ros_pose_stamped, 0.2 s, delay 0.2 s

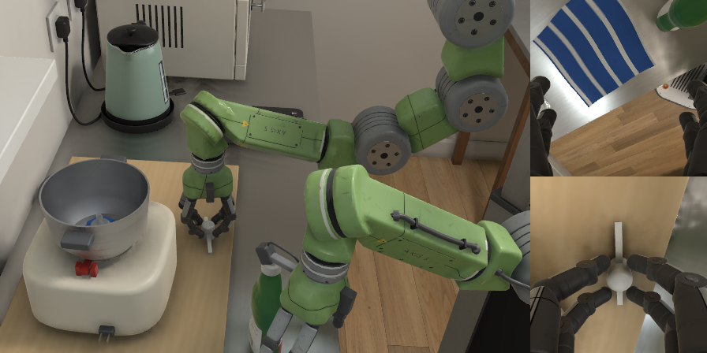R 408 -430 44, -1 -1 -100, -89 45 0, 15, tips 19 -15 147, 18 16 146, -18 15 147, -18 -15 147. L 519 -16 198, 8 -4 -100, -94 -34 -7, 126, tips 18 74 147, 18 -74 147, -18 -74 147, -18 74 147. Base. Camera 921 388 925, -49 -62 -62, -81 58 6
right_pose: {position: {x: 0.4083, y: -0.4297, z: 0.0435}, orientation: {x: 0.525, y: -0.851, z: 0.001, w: 0.004}}
right_gripper: {position: 0.0148}
right_thumb: {thumb_x: 0.0187, thumb_y: -0.0149, thumb_z: 0.1468}
right_index: {index_x: 0.0184, index_y: 0.0160, index_z: 0.1463}
right_middle: {middle_x: -0.0184, middle_y: 0.0151, middle_z: 0.1465}
right_ring: {ring_x: -0.0184, ring_y: -0.0152, ring_z: 0.1466}
left_pose: {position: {x: 0.5193, y: -0.0158, z: 0.1981}, orientation: {x: -0.817, y: 0.575, z: -0.046, w: 0.008}}
left_gripper: {position: 0.1261}
left_thumb: {thumb_x: 0.0184, thumb_y: 0.0740, thumb_z: 0.1466}
left_index: {index_x: 0.0184, index_y: -0.0741, index_z: 0.1465}
left_middle: {middle_x: -0.0184, middle_y: -0.0741, middle_z: 0.1465}
left_ring: {ring_x: -0.0184, ring_y: 0.0741, ring_z: 0.1465}
base: {forward: 0.0000, left: 0.0000, turn_left: 0.000}

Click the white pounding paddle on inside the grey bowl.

right_pose: {position: {x: 0.4078, y: -0.4297, z: 0.0304}, orientation: {x: 0.525, y: -0.851, z: 0.002, w: 0.003}}
right_gripper: {position: 0.0022}
right_thumb: {thumb_x: 0.0187, thumb_y: -0.0070, thumb_z: 0.1468}
right_index: {index_x: 0.0184, index_y: 0.0100, index_z: 0.1463}
right_middle: {middle_x: -0.0184, middle_y: 0.0077, middle_z: 0.1466}
right_ring: {ring_x: -0.0184, ring_y: -0.0077, ring_z: 0.1467}
left_pose: {position: {x: 0.5193, y: -0.0156, z: 0.1981}, orientation: {x: -0.817, y: 0.575, z: -0.046, w: 0.008}}
base: {forward: 0.0001, left: -0.0001, turn_left: 0.000}
